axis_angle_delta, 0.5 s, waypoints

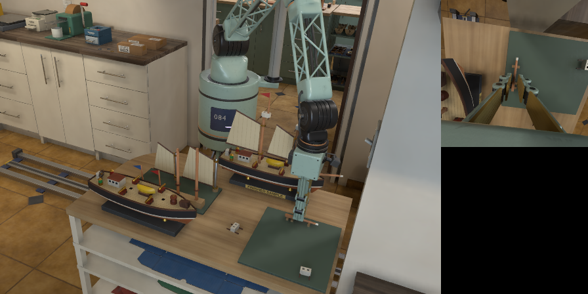R 781 346 852, 0 0 -100, 97 -25 0, 19. Base. Camera 1814 217 1635, -87 -12 -49, -16 99 4

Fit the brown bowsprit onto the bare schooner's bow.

position: 0.0 -0.1 -1.1; rotation: 0.30 -0.55 -0.78 0.7; gripper: 1.7
base: 0.0 0.0 0.0
